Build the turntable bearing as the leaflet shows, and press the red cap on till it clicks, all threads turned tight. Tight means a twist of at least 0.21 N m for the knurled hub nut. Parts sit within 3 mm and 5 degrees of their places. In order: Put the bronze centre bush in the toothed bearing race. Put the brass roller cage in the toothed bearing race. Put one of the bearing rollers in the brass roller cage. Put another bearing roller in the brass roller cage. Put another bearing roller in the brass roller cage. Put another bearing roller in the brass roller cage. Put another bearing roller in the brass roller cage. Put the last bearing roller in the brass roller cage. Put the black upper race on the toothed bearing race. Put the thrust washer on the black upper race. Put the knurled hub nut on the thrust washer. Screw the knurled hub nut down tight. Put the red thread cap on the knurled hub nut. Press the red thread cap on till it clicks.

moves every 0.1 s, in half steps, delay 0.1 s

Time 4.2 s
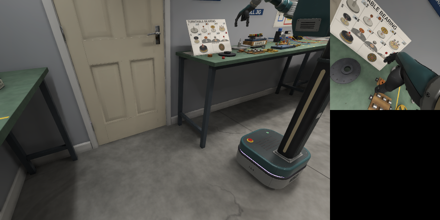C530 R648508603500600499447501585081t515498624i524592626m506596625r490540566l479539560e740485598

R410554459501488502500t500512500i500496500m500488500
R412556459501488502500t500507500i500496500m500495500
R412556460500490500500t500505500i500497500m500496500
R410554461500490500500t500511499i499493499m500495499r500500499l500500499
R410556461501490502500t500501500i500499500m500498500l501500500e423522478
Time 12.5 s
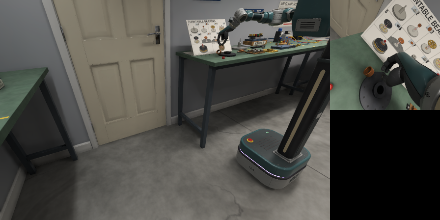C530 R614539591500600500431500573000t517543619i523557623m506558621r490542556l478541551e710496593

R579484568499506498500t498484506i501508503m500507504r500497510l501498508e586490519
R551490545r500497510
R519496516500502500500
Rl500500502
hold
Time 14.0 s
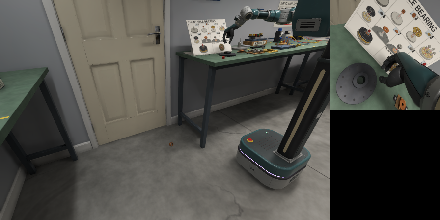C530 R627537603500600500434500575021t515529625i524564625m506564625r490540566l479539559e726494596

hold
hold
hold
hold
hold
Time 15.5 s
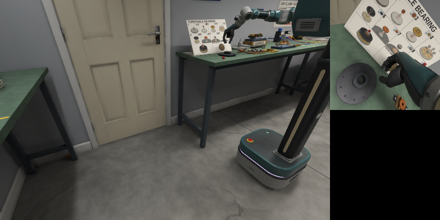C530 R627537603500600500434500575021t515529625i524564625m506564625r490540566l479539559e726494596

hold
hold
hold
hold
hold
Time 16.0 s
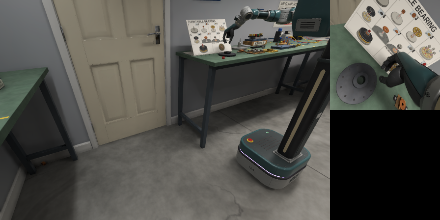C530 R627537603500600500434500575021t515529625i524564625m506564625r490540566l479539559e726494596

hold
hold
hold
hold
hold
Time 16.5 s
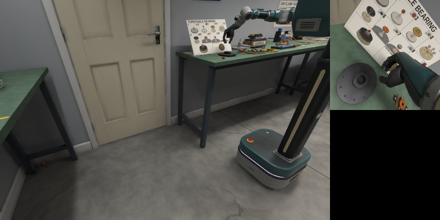C530 R627537603500600500434500575021t515529625i524564625m506564625r490540566l479539559e726494596

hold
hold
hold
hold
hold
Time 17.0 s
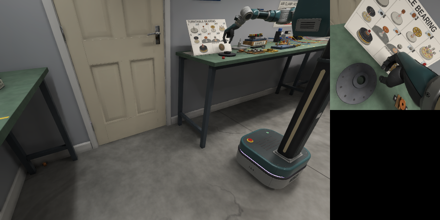C530 R627537603500600500434500575021t515529625i524564625m506564625r490540566l479539559e726494596

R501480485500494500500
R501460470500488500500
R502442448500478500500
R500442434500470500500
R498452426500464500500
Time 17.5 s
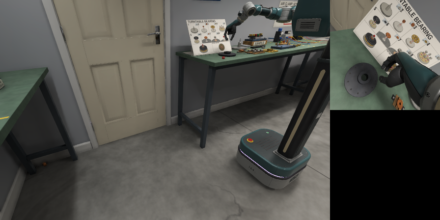C530 R627529596500600500426500567021t515529625i524564625m506564625r490540566l479539559e727492597

R498470426500462500500
R494484427500460500500
R495490429500460500500e496494500
R494494427499460498500
R494492427500460500500
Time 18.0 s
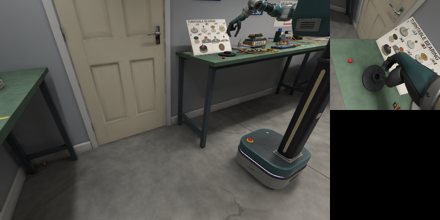C530 R627522578500600500408500539021t515529625i524564625m506564625r490540566l479539559e727489597

R492494428500460500500
R495494429500460500500
R495494429499460498500
R495492429500460500500
R493492430498460501500
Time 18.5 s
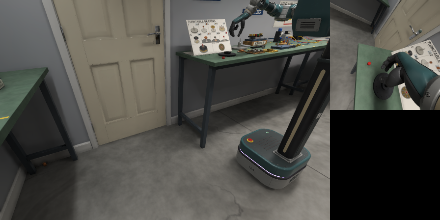C530 R625521560500600500400500504021t515529625i524564625m506564625r490540566l479539559e723489596

R495492429498460501500
R495494429500460500500
R494494427500460500500
R494494427500460500500e462496489
R493492430500462500500
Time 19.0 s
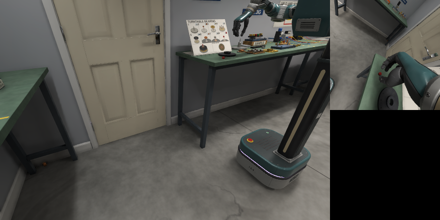C530 R624519542500600500405500469021t515529625i524564625m506564625r490540566l479539559e715489595

R494492434500464500500
R496494439500466500500
R497496452500474500500
R496498467500482500500
R497498482
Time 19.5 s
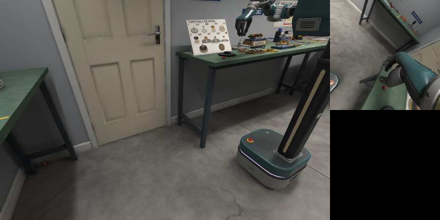C530 R623517528500600501417500444021t515529625i524564625m506564625r490540566l479539559e706489592

R500500494500496500500
R501500497
hold
hold
hold
R499500496
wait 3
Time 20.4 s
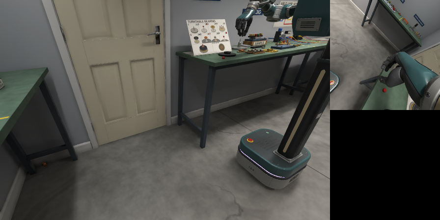C530 R623517527500600500419500441021t515529625i524564625m506564625r490540566l479539559e704489591

R499500498
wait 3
B500500502
B500500509
B500500520
B500500531
B500500541
B500500550
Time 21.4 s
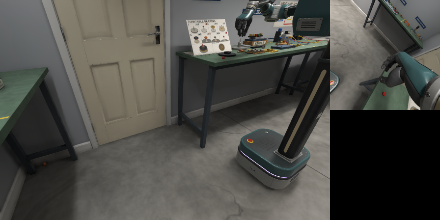C530 R621517523500600500422500437021t515529625i524564625m506564625r490540566l479539559e699489591

B500500558
B500500565
B500500572
B500500578
B500500582
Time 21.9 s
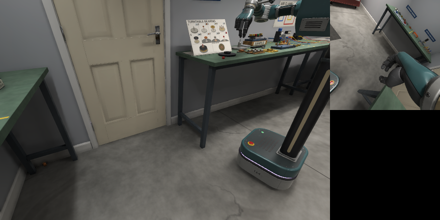C530 R614517504500600500437500422021t515529625i524564625m506564625r490540566l479539559e676489587

B500500584
B500500585
B500500586
B500500585
B500500582
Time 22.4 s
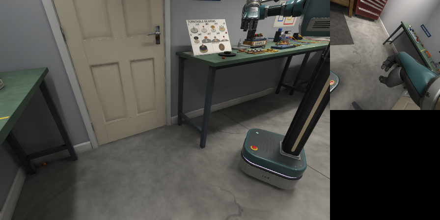C530 R611517476500600500463500407021t515529625i524564625m506564625r490540566l479539559e646489573

R501500497 B500500577
B500500572
B500500566
B500500558
B500500549
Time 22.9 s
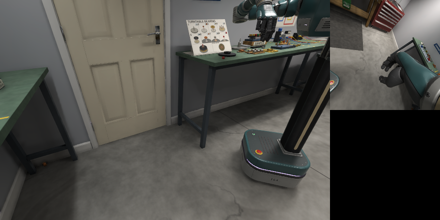C530 R616518450500600500489500401021t515529625i524564625m506564625r490540566l479539559e623489553

B500500540
B500500531
B500500520
B500500510
hold
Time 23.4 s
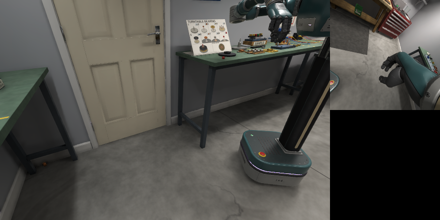C530 R621518438500600500502500400021t515529625i524564625m506564625r490540566l479539559e614489542

hold
hold
hold
hold
R497504503501508502500
R493510509501516502500
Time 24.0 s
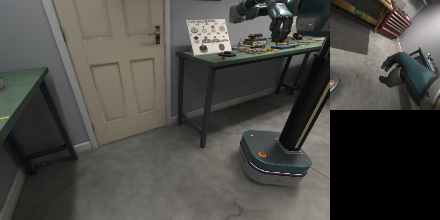C530 R621518438500600500502500400021t515529625i524564625m506564625r490540566l479539559e614489541

R485516516500524504500
R480520520500530506500
R479520523500536506500
R479522523502538506500
R479524523502538506500
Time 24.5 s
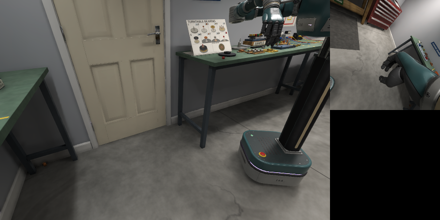C530 R616522443496600501477500403021t515529625i524564625m506564625r490540566l479539559e615490546

R477524524503538507500
R477524524503538507500
R477522524502538506500
R477522524504538505500
R477524524505538507500
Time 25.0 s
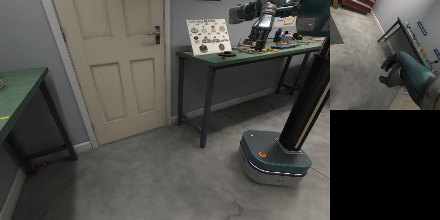C530 R609528450492600505446500416021t515529625i524564625m506564625r490540566l479539559e617491550

R476524522505538507500
R476524522506538504500e498500494
R476522522506538504500
R476522522506538504500
R478524521506538504500
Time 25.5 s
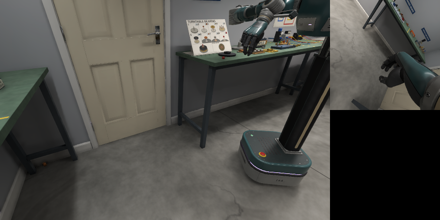C530 R603534456490599512421500438021t515529625i524564625m506564625r490540566l479539559e616492549

R476524522506538504500
R476522522506536504500
R475522524507536502500
R477524524507538502500
R476524522507538502500
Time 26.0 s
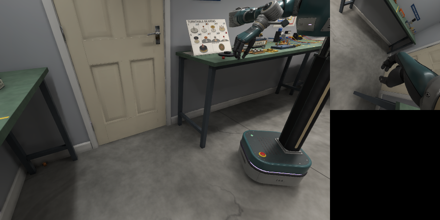C530 R596540463494598520405500467021t515529625i524564625m506564625r490540566l479539559e616495546

R476522522507538502500e497508480
R474522523507538502500e497506480
R474522523507538502500e497508482
R477524524507538502500e495498482
R475524524506538500500e494484483
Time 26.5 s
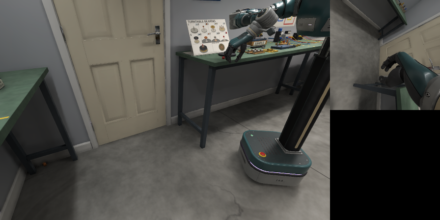C530 R590546470501596526400500501021t515529625i524564625m506564625r490540566l479539559e615498541

R474522523506536500500e492478479
R474522523506536500500e493480477
R475522524506538500500e493480477
R477522524506536498500e494480479
R478518521506532498500e495480481
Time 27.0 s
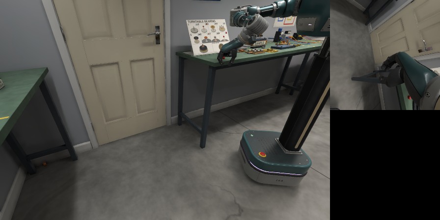C530 R583552476511595530406500534021t515529625i524564625m506564625r490540566l479539559e614493536

R484514515504524499500e496482484
R488508509502516499500e497488486
R495504504502508499500e498496490
hold
hold
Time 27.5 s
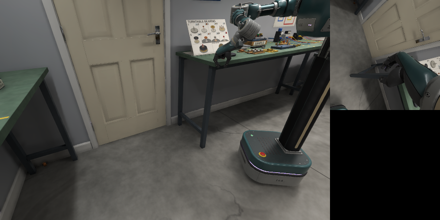C530 R580555479517594530413500549021t515529625i524564625m506564625r490540566l479539559e613490532

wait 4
R500498489499492503500
R499498479497484503500
R496496467495474504500
R494496462494468507500
R492494456494462507500
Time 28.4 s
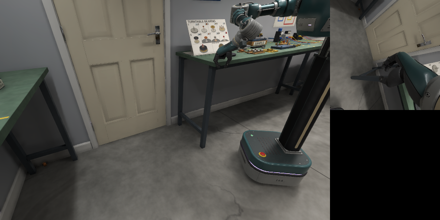C530 R579555476512595530408499539021t515529625i524564625m506564625r490540566l479539559e612489531

R494494455494460507500
R491494454491460505500e500488504
R492494456491462505500e500486504
R492494456491462504500
R492494456491460504500
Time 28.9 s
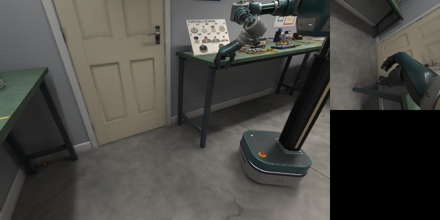C530 R576554465498597526400496506021t515529625i524564625m506564625r490540566l479539559e612486531

R490494457491460504500
R492494456491460504500
R491496454490460502500
R492496456489460500500e500496506
R490494457489460500500
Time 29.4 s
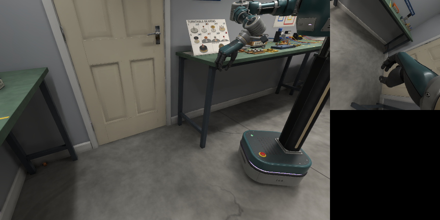C530 R573552453488598515404493472021t515529625i524564625m506564625r490540566l479539559e613486534

R490494457491460499500
R490496457491462499500
R490496457491462499500
R489494455489460500500
R489494455490460497500
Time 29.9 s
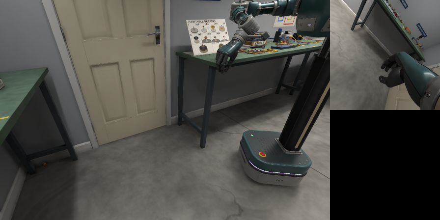C530 R570551442486599503419491441021t515529625i524564625m506564625r490540566l479539559e613486535

R490496457492460495500e497494482
R490496457492460495500e497492475
R489496459492462497500
R490496463492464497500
R493498471495472498500
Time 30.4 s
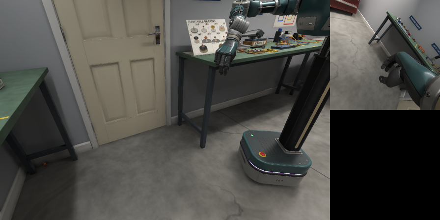C530 R567550430491599492444488418021t515529625i524564625m506564625r490540566l479539559e612485530

R496496478495482498500
R500498489497490499500
hold
hold
hold
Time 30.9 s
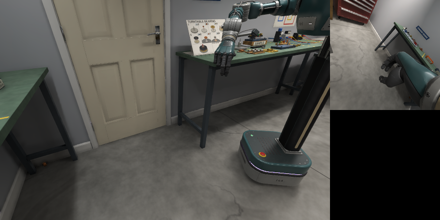C530 R565550425494599487457486411021t515529625i524564625m506564625r490540566l479539559e612488527

hold
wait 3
R508496510500508500500
R513494523502516499500
R519488538502524499500
R522486547502530499500
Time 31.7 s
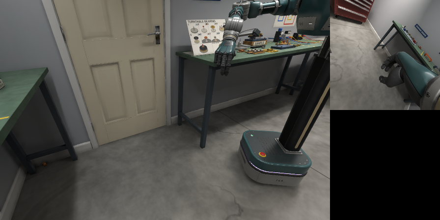C530 R567549428494599488452486413021t515529625i524564625m506564625r490540566l479539559e612486529

R524484553502536499500
R525484555504538499500
R525482555503538497500e507486542
R525482555503538497500e506486538
R526484557501538497500e508490538
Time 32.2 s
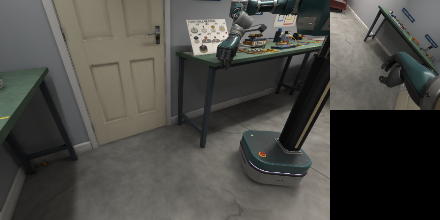C530 R573545443492599492426489434021t515529625i524564625m506564625r490540566l479539559e614480543

R526486557501538497500
R524484557503538497500
R525484555503538497500
R524484553503538497500
R525486555503538497500e508486521
